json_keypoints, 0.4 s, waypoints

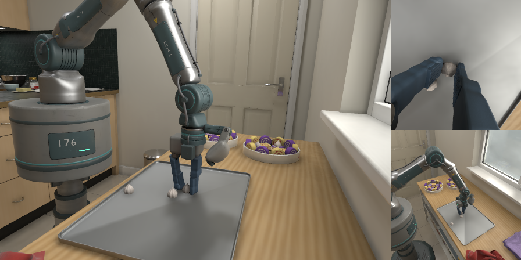R 556 229 16, 0 0 -100, 82 57 0, 25. Base. Camera 1081 -135 335, -79 56 -23, 57 82 3
{"arm": {"points": [556.1, 229.3, 136.0, 537.8, 216.3, 16.0, 574.4, 242.0, 16.0]}, "base": [0.0, 0.0, 0.000]}

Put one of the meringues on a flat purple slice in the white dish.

{"arm": {"points": [556.0, 228.9, 151.1, 538.2, 216.0, 31.1, 574.4, 241.4, 31.1]}, "base": [0.1, -0.1, 0.000]}
